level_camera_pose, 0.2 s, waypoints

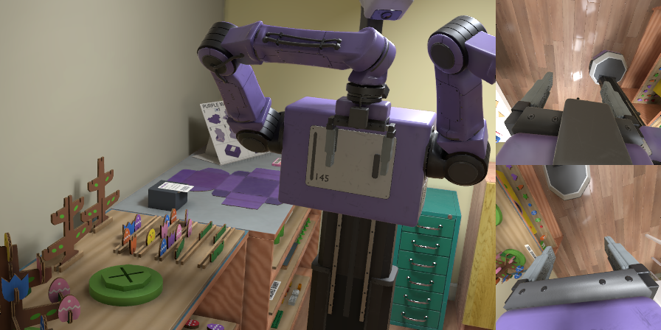R 227 303 1122, 0 100 1, 93 0 -37, 94. L 630 413 985, 0 100 1, -93 0 37, 94. Base. Camera 1560, 2 27 96, 100 -6 0
R557576530500600501593500463094 L657603496500600501407500537094 B500500500

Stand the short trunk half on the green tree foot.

R557575532500600500593500463094 L658603497500600500407500537094 B499500488
